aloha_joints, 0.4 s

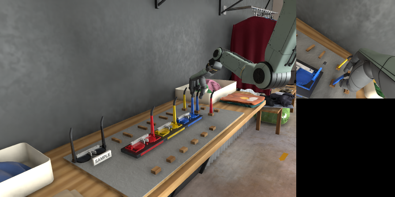R joints 16 17 88 20 -70 -31, 678 -82 118, 5 1 -100, 97 25 5, 14, tips 19 33 149, 20 79 150, 8 53 90, -13 48 80. Torso joints 774. Base. Camera -265 715 436, 86 -44 -26, -47 -88 -5
[0.277, 0.289, 1.544, 0.352, -1.227, -0.548, 0.12, 0.019, 0.033, 0.149, 0.020, 0.079, 0.150, 0.008, 0.053, 0.090, -0.013, 0.048, 0.080, 0.774, 0.000, 0.000, 0.000]

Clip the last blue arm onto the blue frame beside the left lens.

[0.277, 0.286, 1.535, 0.353, -1.212, -0.553, 0.07, 0.019, 0.039, 0.149, 0.021, 0.076, 0.150, 0.008, 0.053, 0.089, -0.013, 0.049, 0.079, 0.774, 0.000, 0.000, 0.000]
